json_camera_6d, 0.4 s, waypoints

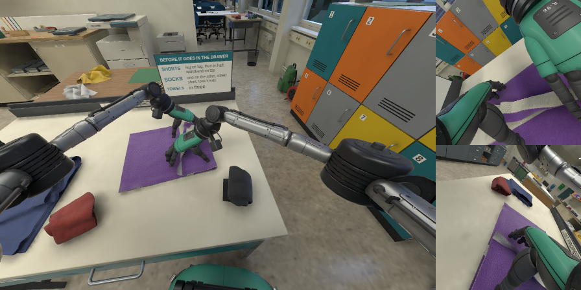R -112 62 537, -7 69 72, -99 5 -14, 96, tips 16 -27 116, 21 104 125, 4 109 124, -13 104 122, -27 98 105. L -134 -49 638, -5 70 71, -96 16 -23, 96, tips 15 12 123, 21 -117 119, 4 -122 120, -13 -104 122, -27 -102 104. Base. Head 6 36. Camera 1232, -2 -68 -73
{"right": {"position": [-0.112, 0.062, 0.537], "rotation": [0.138, 0.717, -0.683, -0.988, 0.054, -0.142], "gripper": 0.096, "thumb": [0.016, -0.027, 0.116], "index": [0.021, 0.104, 0.125], "middle": [0.004, 0.109, 0.124], "ring": [-0.013, 0.104, 0.122], "little": [-0.027, 0.098, 0.105]}, "left": {"position": [-0.134, -0.049, 0.638], "rotation": [0.272, 0.698, -0.662, -0.961, 0.160, -0.226], "gripper": 0.096, "thumb": [0.015, 0.012, 0.123], "index": [0.021, -0.117, 0.119], "middle": [0.004, -0.122, 0.120], "ring": [-0.013, -0.104, 0.122], "little": [-0.027, -0.102, 0.104]}, "base": [0.000, 0.000, 0.000], "head": [0.099, 0.620]}

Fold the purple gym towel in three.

{"right": {"position": [-0.119, 0.063, 0.536], "rotation": [0.137, 0.715, -0.686, -0.989, 0.063, -0.133], "gripper": 0.096, "thumb": [0.015, -0.013, 0.123], "index": [0.021, 0.106, 0.124], "middle": [0.004, 0.107, 0.125], "ring": [-0.013, 0.107, 0.121], "little": [-0.028, 0.104, 0.102]}, "left": {"position": [-0.141, -0.048, 0.637], "rotation": [0.273, 0.696, -0.664, -0.961, 0.170, -0.218], "gripper": 0.096, "thumb": [0.015, 0.012, 0.122], "index": [0.021, -0.107, 0.123], "middle": [0.004, -0.105, 0.125], "ring": [-0.013, -0.107, 0.122], "little": [-0.028, -0.104, 0.102]}, "base": [0.000, 0.000, 0.000], "head": [0.097, 0.621]}
